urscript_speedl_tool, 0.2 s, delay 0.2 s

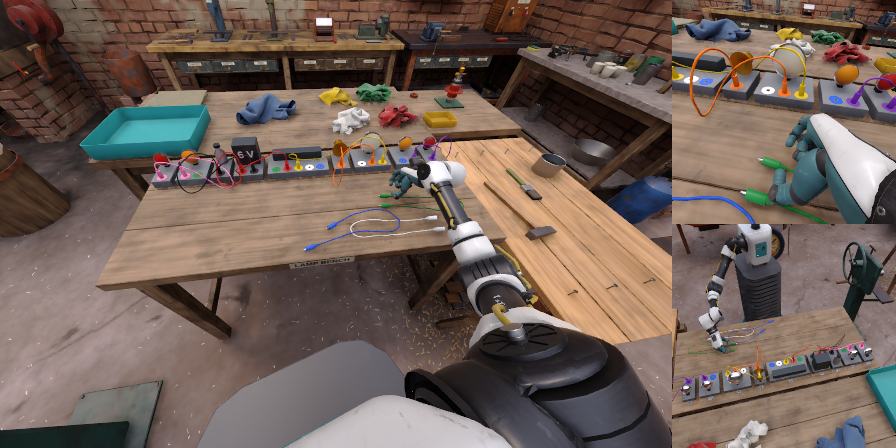R 214 556 614, -52 85 0, 0 0 100, 21, tips 17 22 107, 17 72 108, 7 43 74, -10 40 66, -22 39 59. Base. Camera 1390, 2 78 63, 100 -3 0

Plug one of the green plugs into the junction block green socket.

speedl(in_tool([-0.012, 0.000, 0.060, 0.00, 0.00, 0.00]), a=5)
rq_move(205)
set_thumb([0.000, 0.002, -0.005])
set_index([0.003, -0.004, -0.005])
set_middle([0.000, 0.000, 0.000])
set_ring([-0.001, 0.000, -0.005])
set_little([0.000, 0.000, 0.000])
set_base([0.000, 0.000, 0.00])
